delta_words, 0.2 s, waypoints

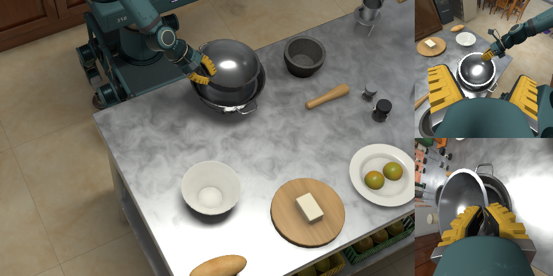R 60 1499 1134, 70 70 -11, -55 43 -72, 2. L 179 1286 1309, -43 50 -75, -87 -1 49, 87. Camera 1695, 3 85 52, 100 -4 0

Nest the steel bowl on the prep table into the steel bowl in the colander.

R left 2 down 17 away 1 tipnear 3 tipleft 4 close 2 L right 0 open 1
